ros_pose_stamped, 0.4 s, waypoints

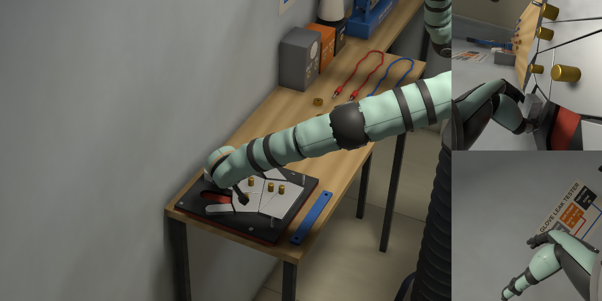R 478 -73 482, 58 79 17, 81 -59 -5, 81, tips 13 -10 103, 18 89 104, 3 89 105. L 616 349 33, 54 -11 -84, 2 99 -12, 15, tips 9 -19 104, 12 -56 105, 5 -37 52. Base. Camera -44 1471 1096, 40 -69 -60, -87 -49 -2
right_pose: {position: {x: 0.4781, y: -0.0733, z: 0.4824}, orientation: {x: -0.582, y: -0.277, z: -0.674, w: 0.360}}
right_gripper: {position: 0.0806}
right_thumb: {thumb_x: 0.0126, thumb_y: -0.0102, thumb_z: 0.1033}
right_index: {index_x: 0.0178, index_y: 0.0890, index_z: 0.1043}
right_middle: {middle_x: 0.0034, middle_y: 0.0895, middle_z: 0.1053}
left_pose: {position: {x: 0.6160, y: 0.3492, z: 0.0335}, orientation: {x: -0.008, y: 0.958, z: -0.062, w: 0.279}}
left_gripper: {position: 0.0154}
left_thumb: {thumb_x: 0.0086, thumb_y: -0.0189, thumb_z: 0.1038}
left_index: {index_x: 0.0123, index_y: -0.0564, index_z: 0.1053}
left_middle: {middle_x: 0.0054, middle_y: -0.0375, middle_z: 0.0524}
base: {forward: 0.0000, left: 0.0000, turn_left: 0.000}

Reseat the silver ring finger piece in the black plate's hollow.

right_pose: {position: {x: 0.4804, y: -0.0724, z: 0.4816}, orientation: {x: -0.583, y: -0.277, z: -0.673, w: 0.361}}
left_pose: {position: {x: 0.6153, y: 0.3473, z: 0.0268}, orientation: {x: -0.008, y: 0.959, z: -0.064, w: 0.275}}
left_gripper: {position: 0.0198}
left_thumb: {thumb_x: 0.0089, thumb_y: -0.0153, thumb_z: 0.1039}
left_index: {index_x: 0.0124, index_y: -0.0590, index_z: 0.1050}
base: {forward: 0.0001, left: 0.0000, turn_left: 0.000}
